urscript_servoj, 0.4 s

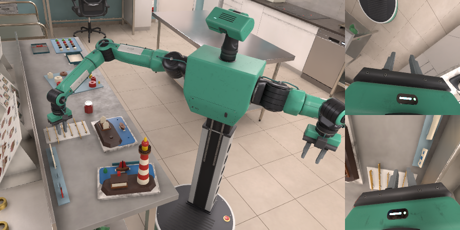R joints 47 88 -71 84 -89 66 -79, 438 -690 110, 0 1 -100, 97 -26 0, 23. L joints 106 100 -78 134 -71 111 -143, 306 449 411, 0 -2 -100, 1 100 -2, 40. Torso joints 809. Base. Camera 1270 295 1085, -76 -33 -56, -46 88 10
servoj([0.8268, 1.5306, -1.2442, 1.4731, -1.5498, 1.1534, -1.3792]) # right
rq_move(202) # right
servoj([1.8477, 1.7433, -1.3614, 2.3440, -1.2369, 1.9332, -2.4892]) # left
rq_move(162) # left
set_torso([0.809])
set_base([0.000, 0.000, 0.0000])

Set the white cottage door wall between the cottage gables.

servoj([0.9208, 1.3598, -1.2651, 1.2372, -1.5797, 1.2145, -1.1669]) # right
servoj([1.8470, 1.7452, -1.3626, 2.3455, -1.2383, 1.9318, -2.4901]) # left
set_base([0.000, 0.000, 0.0003])
